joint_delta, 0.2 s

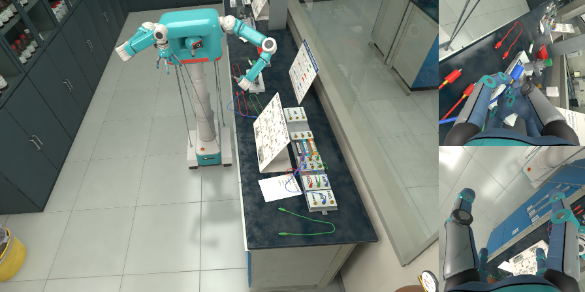R joints 86 40 -46 102 99 -115 -8, 401 -120 1290, 0 0 -100, 0 100 0, 126, tips 0 -73 123, 72 0 123, 0 72 123, -72 0 123. L joints 48 64 -88 103 -68 97 -120, 163 348 973, -89 1 -46, -44 -27 86, 0, tips 0 -17 96, 10 0 123, 0 17 68, -6 0 123. Torso joints 615. Base. Camera 1940 223 2226, -67 -4 -74, 3 100 -8

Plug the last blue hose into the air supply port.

R500500500500500500501500t500500500 L496509496512508504517500t500494489i489500494m500501510r511500493 B500500500
